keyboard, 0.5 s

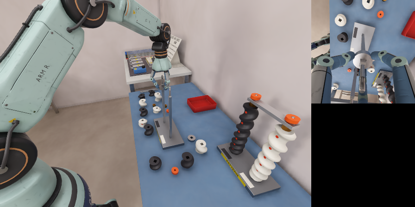R 15 338 668, 1 100 -3, 100 -1 -6, 38, tips 0 -28 147, 24 13 146, -23 12 147. Base. Camera 619, -4 56 83, 100 7 0

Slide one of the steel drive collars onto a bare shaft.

> d6 f7 l4 z7 thumb 0 -4 1 index 4 2 1 middle -5 3 1
